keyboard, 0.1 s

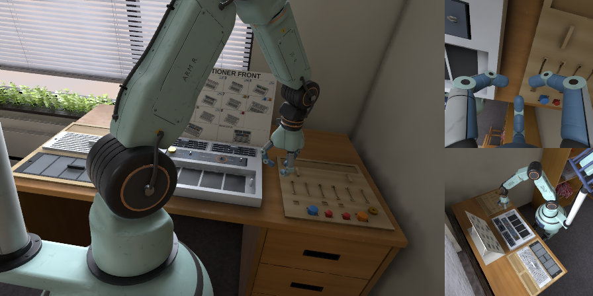R 216 477 640, -1 100 0, 91 0 -41, 37, tips 0 -27 133, 23 13 133, -23 13 133. Base. Camera 562, 4 54 84, 100 -7 0

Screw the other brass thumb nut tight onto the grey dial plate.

> d26 s8 q2 x1
